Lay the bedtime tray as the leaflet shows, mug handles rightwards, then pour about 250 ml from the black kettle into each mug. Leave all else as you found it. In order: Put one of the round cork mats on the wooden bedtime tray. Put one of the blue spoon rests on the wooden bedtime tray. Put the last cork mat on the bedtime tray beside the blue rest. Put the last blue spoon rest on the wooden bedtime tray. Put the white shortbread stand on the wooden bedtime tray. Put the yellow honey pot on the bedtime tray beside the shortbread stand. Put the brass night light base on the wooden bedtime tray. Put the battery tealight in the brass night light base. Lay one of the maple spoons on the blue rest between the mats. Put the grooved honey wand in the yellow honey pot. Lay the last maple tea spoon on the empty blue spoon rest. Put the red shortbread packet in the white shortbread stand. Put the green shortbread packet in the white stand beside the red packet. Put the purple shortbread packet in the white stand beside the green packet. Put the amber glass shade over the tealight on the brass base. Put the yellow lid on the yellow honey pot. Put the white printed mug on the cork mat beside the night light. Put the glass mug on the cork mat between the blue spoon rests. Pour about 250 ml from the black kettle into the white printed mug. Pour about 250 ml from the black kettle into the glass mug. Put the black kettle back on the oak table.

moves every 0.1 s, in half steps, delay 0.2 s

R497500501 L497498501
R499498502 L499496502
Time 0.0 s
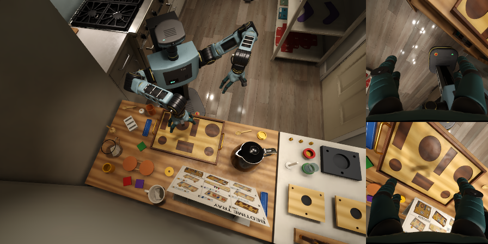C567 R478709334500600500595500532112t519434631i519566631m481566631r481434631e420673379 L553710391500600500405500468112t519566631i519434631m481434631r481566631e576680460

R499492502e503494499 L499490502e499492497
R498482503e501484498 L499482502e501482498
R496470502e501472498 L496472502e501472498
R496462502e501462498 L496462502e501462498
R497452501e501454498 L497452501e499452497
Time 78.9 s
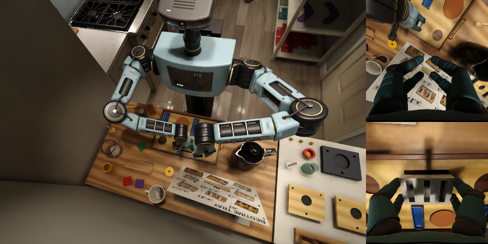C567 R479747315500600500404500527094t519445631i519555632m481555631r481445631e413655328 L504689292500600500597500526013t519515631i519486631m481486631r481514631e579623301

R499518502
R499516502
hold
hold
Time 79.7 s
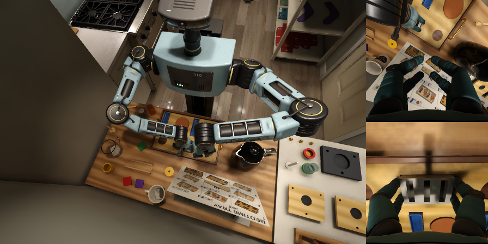C567 R478752315500600500404500526094t519445631i519555632m481555631r481445631e414657328 L504689292500600500597500526013t519515631i519486631m481486631r481514631e579623301

hold
Rt500508501i500486502m500485502r500515502
R501498503t500501500i500501500m500499500r500499500
Rt500498500i500502500m500502500r500498500
R499492502t500496500i500504500m500504500r500496500
R496476500t500496500i500504500m500504500r500496500
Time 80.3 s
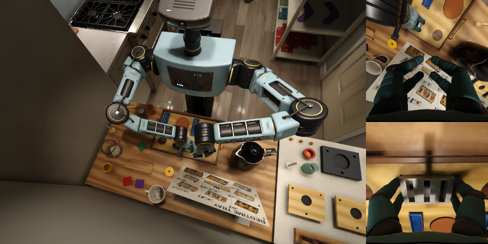C567 R478752315500600500404500526098t519443631i519558631m481557631r481443631e414658328 L504689292500600500597500526013t519515631i519486631m481486631r481514631e579623301

R488460493
R461458471500504500500t500498500m500502500r500498500
R432466446500510500500t500506500i500495500m500494500r500506500
R404476424500514500500t500512500i500489500m500488500r500512500
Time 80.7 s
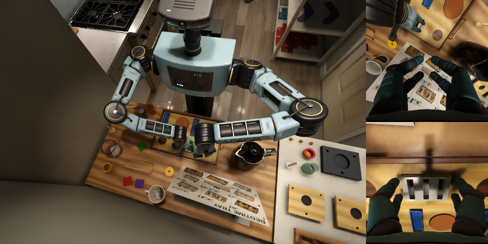C567 R477748314500600500404500526106t519439631i519561631m481561631r481439631e413656328 L504689292500600500597500526013t519515631i519486631m481486631r481514631e579623301

R388482412500518500500t500512500i500489500m500488500
R381486408500518500500t500511500i500490500m500489500r500511500
R379486406499518502500t500512500i500490500m500489500r500511500
R375488409499518502500t500511500i500490500m500488500r500511500
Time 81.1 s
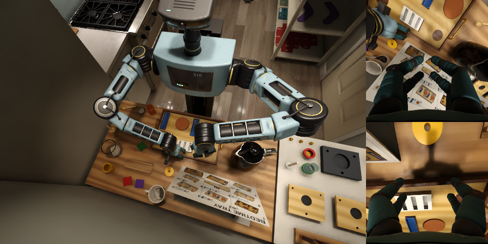C567 R460743299501600501406500535082t519452631i519550632m481549631r481450631e402651333 L504689292500600500597500526013t519515631i519486631m481486631r481514631e579623301

R371488416499518502500t500504500i500490500m500496500r500509500
R364488428499520502500t500503500i500497500m500495500r500504500
R358486440499520502500i500496500r500503500
R354486455497520501500t500502500m500497500r500503500
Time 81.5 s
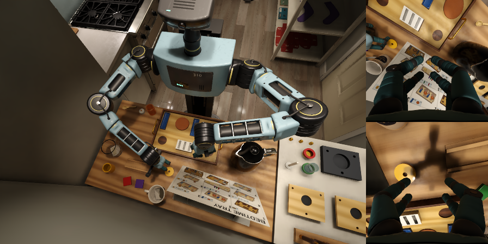C567 R439742284501600501411500545063t519461631i519540632m481540631r481461631e396651337 L504689292500600500597500526013t519515631i519486631m481486631r481514631e579623301

R351486467497518501500t500507499i500489499m500489499r500511499e470498526
R347486481499518502500t500502500i500498500m500497500r500503500e469496530
R346486494499518502500t500499500m500501500r500499500e469498530
R347486509499518502500i500503500e467500534
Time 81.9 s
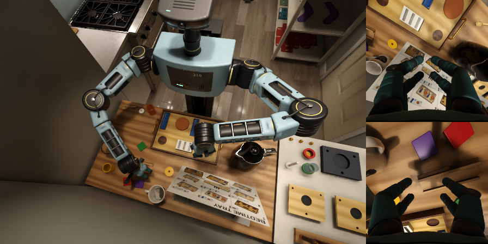C567 R414739277501600500416501554052t519466631i519534631m481533631r481467631e390651342 L504689292500600500597500526013t519515631i519486631m481486631r481514631e579623301

R346488520499520502500
R348488526499518502500
R348488529500518500500
R357488529500516500500
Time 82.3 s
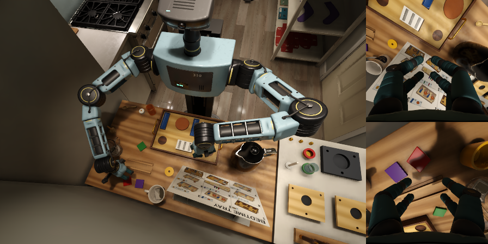C567 R392738279501600500422501562058t519463631i519537631m481537631r481464631e386650347 L504689292500600500597500526013t519515631i519486631m481486631r481514631e579623301

R371490526499516502500
R402500522501512503500
R435510514501508503500
R467512508
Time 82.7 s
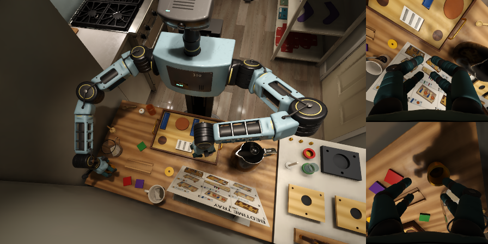C567 R369736283501600500428501569058t519463631i519537631m481537631r481463631e382652352 L504689292500600500597500526013t519515631i519486631m481486631r481514631e579623301

hold
hold
hold
hold
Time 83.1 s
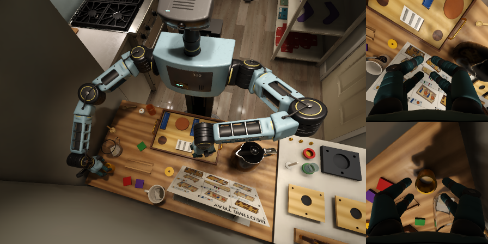C567 R362738284500600500430500571058t519463631i519537631m481537631r481463631e383654352 L504689292500600500597500526013t519515631i519486631m481486631r481514631e579623301

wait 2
R503496502
R506496501
hold
R503498502
hold
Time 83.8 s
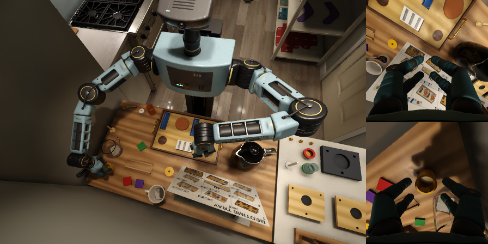C567 R363738284500600500430500571058t519463631i519537631m481537631r481463631e383654352 L504689292500600500597500526013t519515631i519486631m481486631r481514631e579623301

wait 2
R505512503t500502500i500497500m500496500r500503500
R507524504t500508499i500488498m500488498r500512498
R507534504t500503500i500495500m500495500r500505500
R505534503i500501500m500501500r500499500
